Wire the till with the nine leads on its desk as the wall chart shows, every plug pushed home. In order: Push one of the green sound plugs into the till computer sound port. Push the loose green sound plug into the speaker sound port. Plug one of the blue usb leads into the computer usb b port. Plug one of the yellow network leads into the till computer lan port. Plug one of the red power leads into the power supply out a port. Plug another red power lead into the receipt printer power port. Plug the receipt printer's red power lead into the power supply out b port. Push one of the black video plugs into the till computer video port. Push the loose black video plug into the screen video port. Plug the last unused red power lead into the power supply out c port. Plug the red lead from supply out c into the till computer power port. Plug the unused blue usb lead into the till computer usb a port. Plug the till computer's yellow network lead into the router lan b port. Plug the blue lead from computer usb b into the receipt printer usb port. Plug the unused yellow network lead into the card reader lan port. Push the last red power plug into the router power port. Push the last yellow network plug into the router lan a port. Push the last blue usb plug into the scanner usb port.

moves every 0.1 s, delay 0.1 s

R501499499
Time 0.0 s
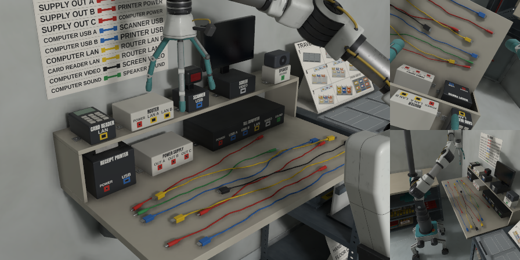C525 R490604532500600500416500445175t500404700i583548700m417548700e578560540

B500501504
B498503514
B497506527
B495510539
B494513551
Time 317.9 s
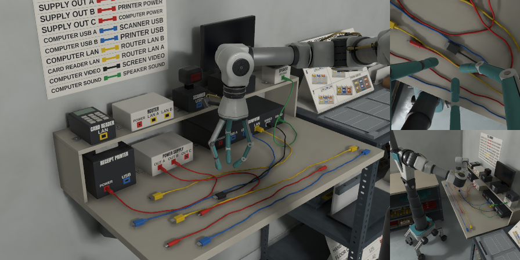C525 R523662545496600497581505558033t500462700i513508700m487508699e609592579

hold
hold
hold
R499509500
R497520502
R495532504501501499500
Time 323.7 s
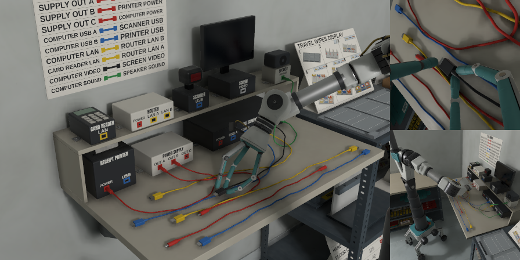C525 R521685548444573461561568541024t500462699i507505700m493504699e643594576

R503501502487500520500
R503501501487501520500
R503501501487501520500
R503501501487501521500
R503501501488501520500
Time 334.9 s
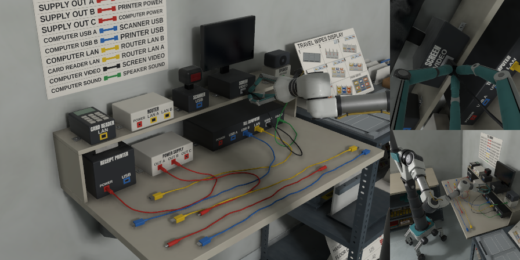C525 R549644636443535575524594475007t500488701i507504701m492505701e674613549

R500503500516497513500t500505498
R500504500515497512500i495500498m502493498
R499504500513498510500i496503500
R498507498510498508500i497504500
Rt500505498i498504501m504492498
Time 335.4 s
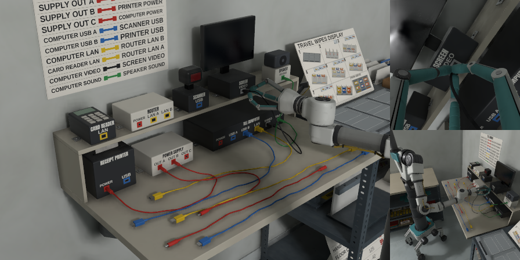C525 R549643636437507577507600497005t500489700i506496698m492504701e660643519

hold
R499499500
hold
hold
hold
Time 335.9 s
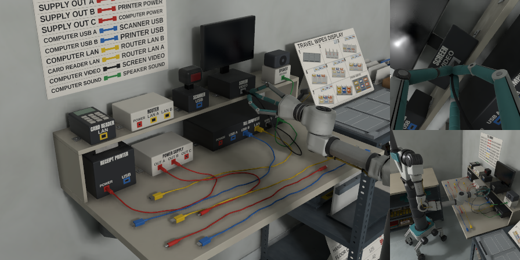C525 R549645636436500577503600502004t500490699i504498698m491504701e646652506

hold
hold
hold
R499497501504500497500
R500497501507500493500
R500498501509500490500
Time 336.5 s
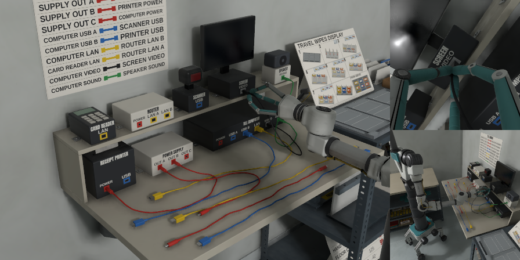C525 R549645636436500577505600504004t500490699i504499698m491504701e645652506

R501498502509500490500
R500498501506500493500
hold
hold
hold
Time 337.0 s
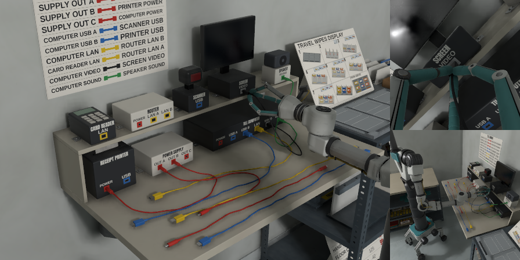C525 R549645636436500577516598513003t500490699i504499698m490503701e645652505

R500497499499500501500
R501496498498500503500
R501496497497500504500
R502496497497500504500
R501497497498500503500m504493497
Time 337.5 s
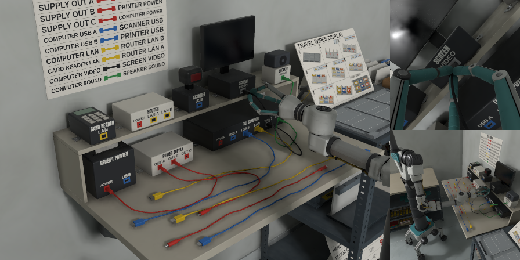C525 R549644635436500577513599510003t500490699i504500698m490503701e646652506

R501497498m504493498
Ri499499500m504494498
hold
Ri500499500
hold
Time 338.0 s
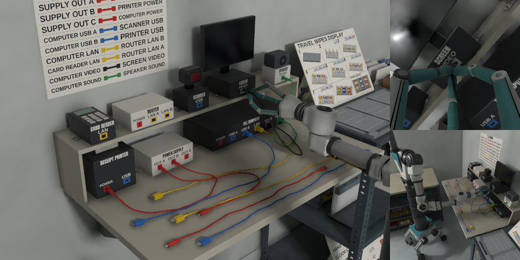C525 R549644635436500577511599509004t500490699i504500699m489501701e646652505

hold
R501498499504500495500
R502498498507500489500
R503498499509501485500
R504497499510501484500
R503498499510500484500
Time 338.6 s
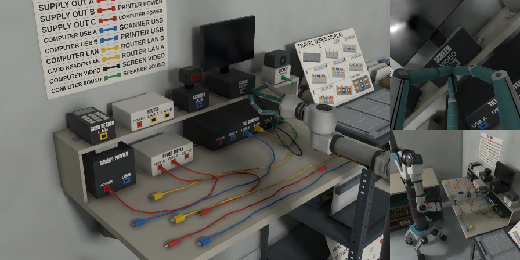C525 R550644635436502577524596517004t500490699i504500699m489501701e651650508

R502498499510500484500
R501497499510500484500
R501497499510500484500
R500497499510500484500
R500498499509500484500
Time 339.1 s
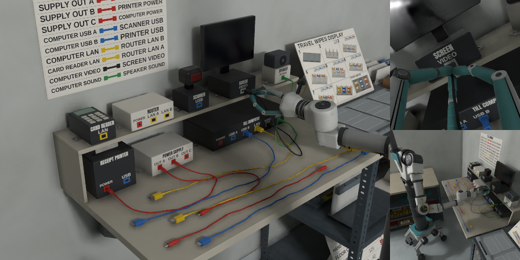C525 R551644636438506578546583531004t500490699i504500699m489501701e664640520

R500498499507500489500
hold
hold
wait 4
R500497499
hold
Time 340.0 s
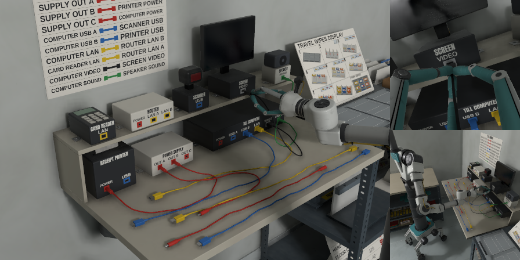C525 R551644636438507578556575537004t500490699i504500699m489501701e670633528

hold
hold
R498499499
R497499499
R497499499
R497498500
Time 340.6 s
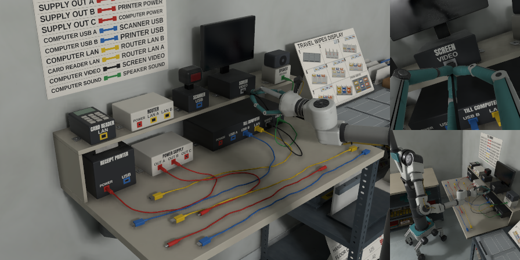C525 R551644636439507579556575537004t500490699i504500699m489501701e669633528

R498498501
R498498501
R498498501
R497498501
hold
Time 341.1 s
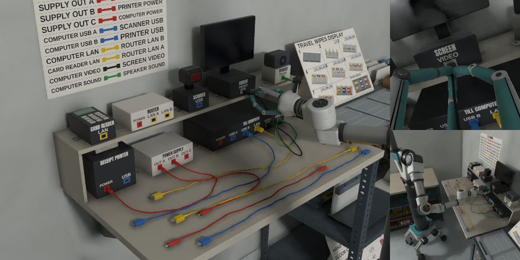C525 R550644637438507578556575537004t500491699i504500699m489501701e669633529

Rm504494498
R498498500m503493498
hold
Rm503493498
Rt500501500i499503499m509502497
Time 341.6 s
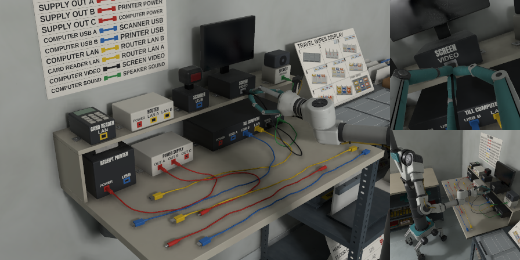C525 R550644637438507579556575536004t500490699i503500698m488500701e669633530

Rt500502501i499505499m512504497
Rt500503501i498506498m514502496
Rt500503501i497504498m515501495
Ri497500499m512495495
Rt500501499i498497500m507492496
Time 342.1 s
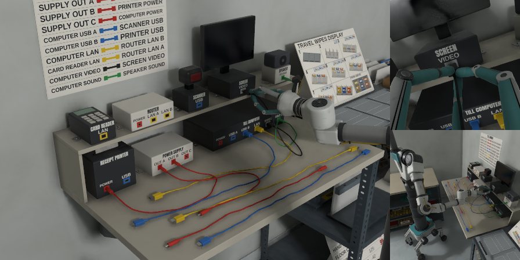C525 R550644637438507578555575537004t500493700i505506697m497509700e668633530

Rt500499498m503492497
Rt500497498i498497500m501493498
Rm502491497
Rt500500499i497500500m502494498
Rt500503500i496501500m502496498
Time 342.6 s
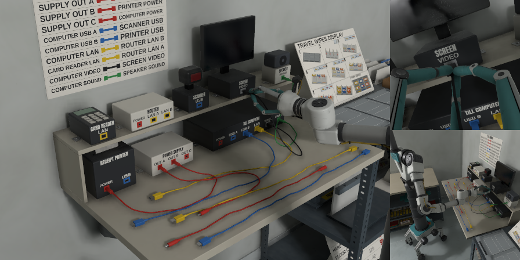C525 R550644637439507579556575536003t500488699i505500697m495505699e668633530

Rt500504501i494503501m502497499
Ri494504501
Rt500504502i494504501
Rt500504500i496504500
Rt500502499
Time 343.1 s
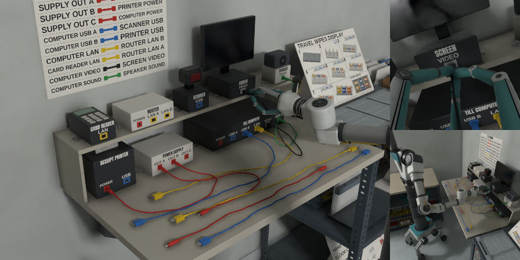C525 R550644637439507579556575537001t500492701i501503699m492506700e669633530

Rt500500498
Rt500500497
R498499501t500500498
R497499502t500501500
R496499502t500500501
R495499503
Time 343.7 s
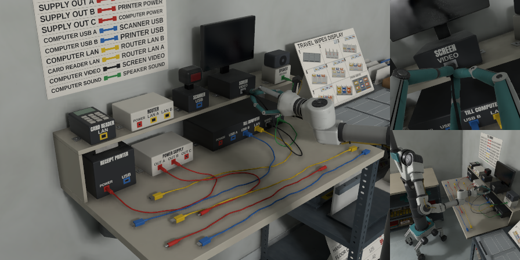C525 R550644637439507579556575536002t500491699i501503698m492506700e668633530

hold
hold
hold
R496498502502500498500
R495497502504500495500
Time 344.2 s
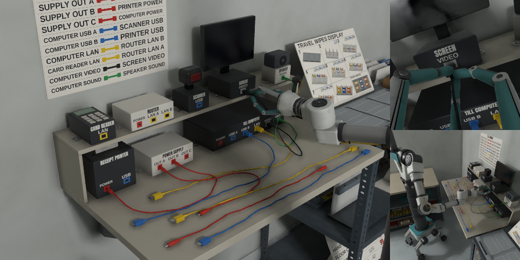C525 R550644637439507579556575536002t500491699i500503697m492506700e668634530

R495496502505500494500
R496496502505500494500
R496497502504500495500m508493497
R496498501m510490495
Rt500501501m514487493
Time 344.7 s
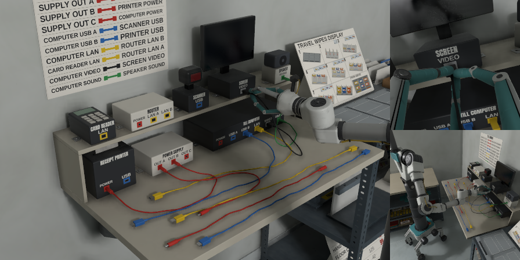C525 R550643637439507579561568541002t500491699i501503698m493506700e669631533

Rm510490496
Rt500502500m506495497
Rt500503499m505496498
R495499503t500504498m504496498
R494499504
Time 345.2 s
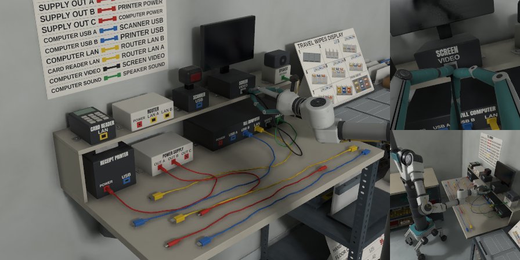C525 R549643637439507579562567541001t500492700i501503698m493506700e669631533

R493499505
R492499505t500498500m505495498
R492499505t500496501
Rt500495502m509490497
Rm507492497
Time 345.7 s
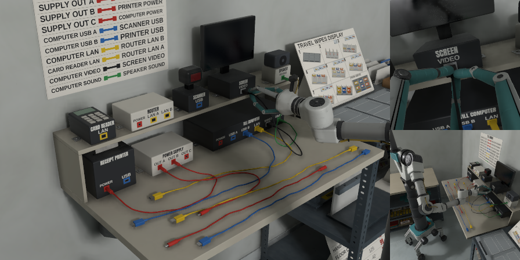C525 R549643638440507579562567541003t500490700i501503697m492506699e668631534

Rt500501500m509492497
Rt500504499m512489495
Rt500507498m516486493
R496499501t500509497m519483491
R498498500t500509496m521482489
R499498499t500510495m522480487
R500498499
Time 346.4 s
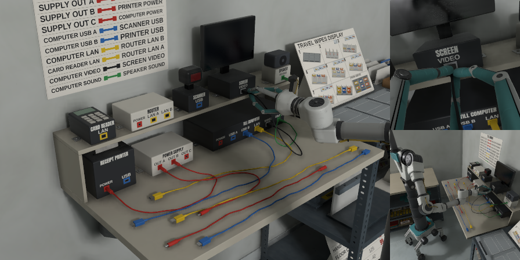C525 R549644638439507579562567541001t500490700i502502698m494505700e668631534

hold
hold
Rt500494500i512507502m493504500
Rt500490500i518510503m487507500
Rt500486500i519511503m486508499
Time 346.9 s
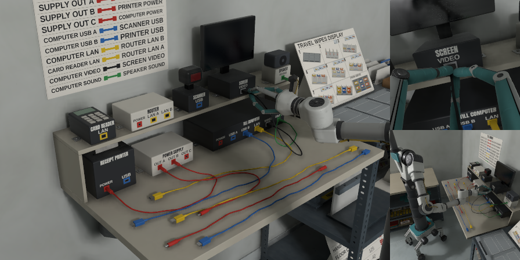C525 R549644638439507579562567541014t500485699i510507699m489507699e669631534

Rt500495501i508504501m492505501
R500498498t500503500i498498499m502499500
Rt500506501i494496499m505497501
Rt500504500m505497500
Rm503498500
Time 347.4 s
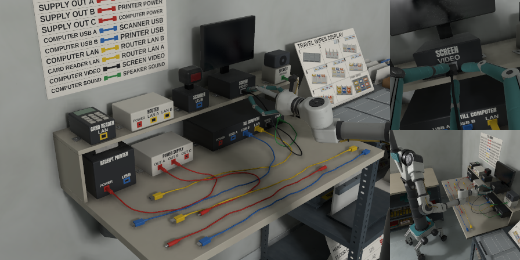C525 R549644638439507579562567541021t500484700i514509700m485509700e669631534

Ri499499500
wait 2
R507498491
R514498484
R522498477
R525498473
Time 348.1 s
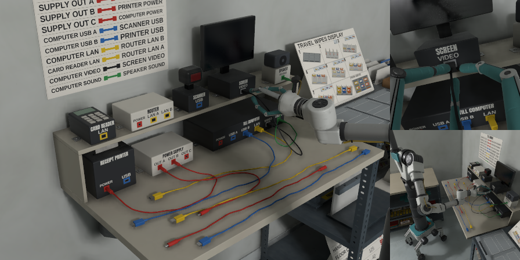C525 R552644635439507579562567541018t500484699i513508700m487508700e671631532

R530500469e523502461
R534500466e524502454
R536501466e523501451
R534500469
R527500475
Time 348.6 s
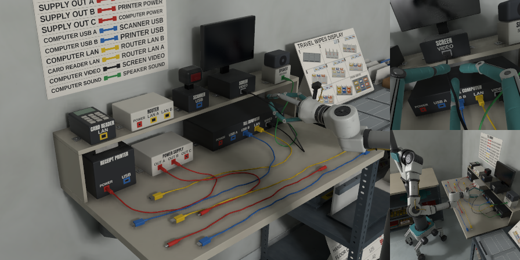C525 R567644620439508579562567541018t500484699i513508700m487508700e684629511

R519500482
R510499489
hold
R500498498
hold
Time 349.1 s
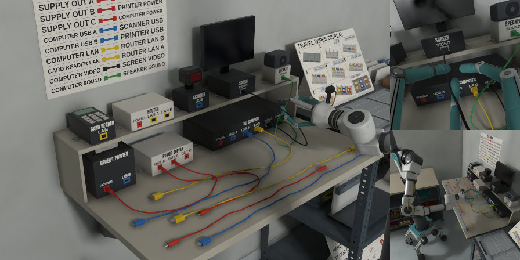C525 R573645616439507579562567541018t500484699i513508700m487508700e687629504

hold
hold
hold
R498499499
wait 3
Rt500481500m482510500
Rm479512502
Rt500481500m479512501
Rt500491500m479512499
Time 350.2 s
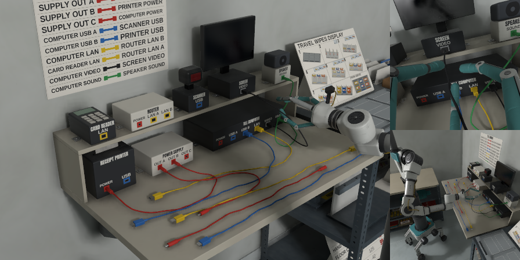C525 R572645616439507579562567541039t500469700i513508700m473516700e687629504

hold
hold
hold
hold
hold
R496499497496499498500
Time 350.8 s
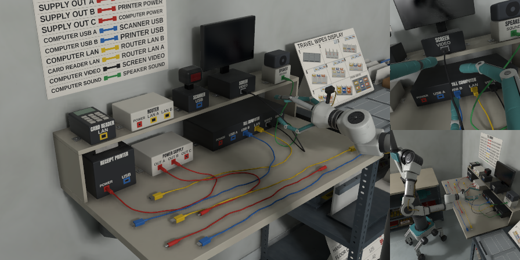C525 R572645616439507579562567541061t500460700i513508700m452528699e687629504

R492501495491497496500
R488504492486495493500
R487509490483495491500
R486512489481495489500
R484512487480494489500e504434570
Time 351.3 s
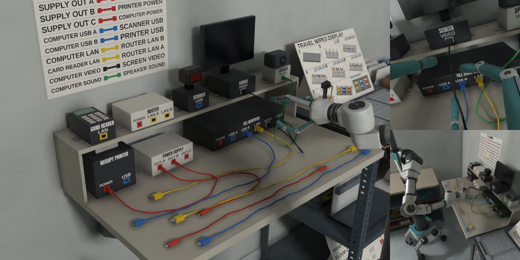C525 R569647613436522574564568535061t500460700i513508700m452528699e693615519

R482508484479494489500e496442560
R481503481479494490500e491449550
R480499478480493490500e488457542
R479498476480493490500e486470533
R479497476481493491500e485481526
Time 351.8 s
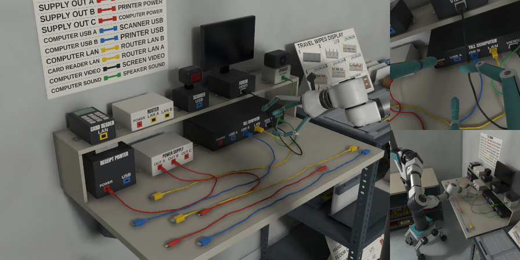C525 R562652606435552556572567521061t500460700i513508700m452528699e693590544

R481497477482493491500e484486523
R484497481486494493500e486487520
R488498486489496495500e490490515
R493499491494498497500e492493510
R497499495497499498500e496496505
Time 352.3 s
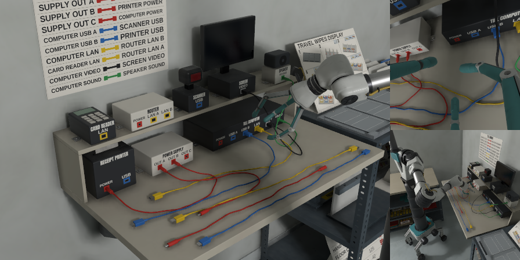C525 R554653596438570535577562512061t500460700i513508700m452528699e687584554

Re498498502
hold
hold
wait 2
R501499499
hold
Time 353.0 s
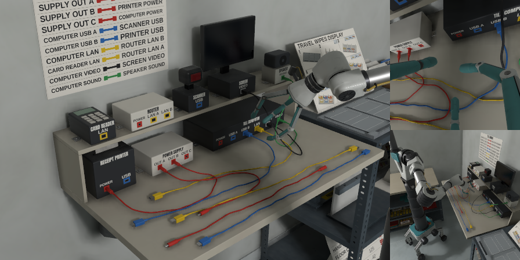C525 R553653595439572532578561511061t500460700i513508700m452528699e686583555

R501500499
hold
hold
hold
Rm511493500
Rm520488501
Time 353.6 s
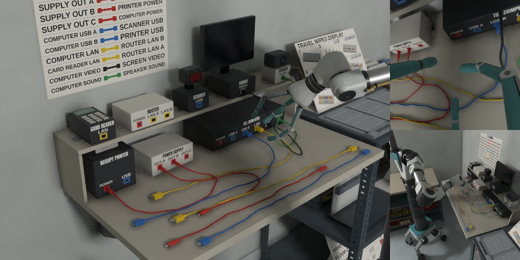C525 R554653595439572532578561511061t500460700i513508700m452528699e686583555

Rm520489501
Rm519490500
Rm517490499
hold
hold
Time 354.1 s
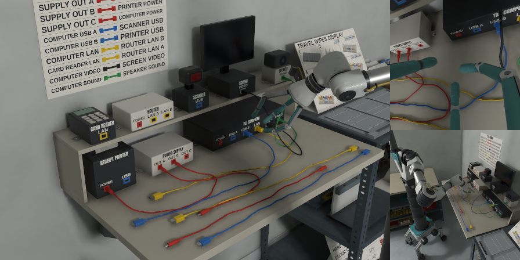C525 R554653595439572532578561511036t500460700i513508700m484509700e686583555

hold
hold
R508498489e509505489
R516498479e518510477
R524499470e526517464
R527499467e528517458
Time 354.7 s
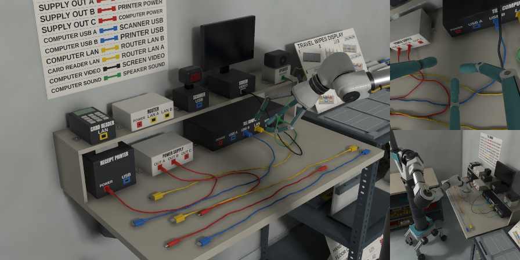C525 R557653591439572532578561511035t500460700i513508700m486508699e689585552

R523499470e524515461
R516499479e517510471
R508500488
hold
hold
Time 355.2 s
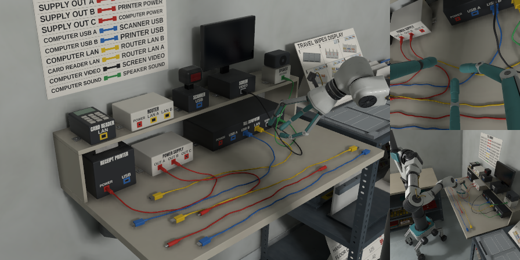C525 R565653581439572533578561511035t500460700i513508700m486508699e698592537

hold
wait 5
R498499499
R497499499500500501500
R495499500500500502500
R493499500500501503500
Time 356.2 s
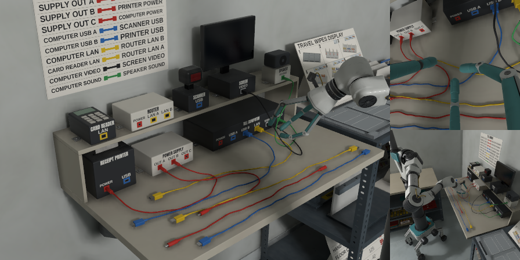C525 R565653581438572532578562511035t500460700i513508700m486508699e698592537

R489498501500501505500
R486497501499501506500
R483497501499501508500e495511500
R480496501499501509500e494513500
R476496500499501511500e492517499
